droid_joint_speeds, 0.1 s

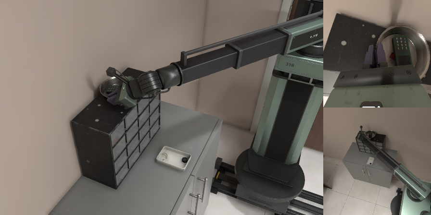R joints 33 225 225 133 62 42, 774 -605 338, 4 -80 -60, -90 -30 33, 8. Torso joints 780. Base. Camera 1527 -57 1035, -71 -33 -63, -44 90 1

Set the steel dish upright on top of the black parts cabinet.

[0.00, 0.000, 0.000, 0.00, 0.00, 0.00, 0.68, 0.000, 0.000, 0.000, 0.00]
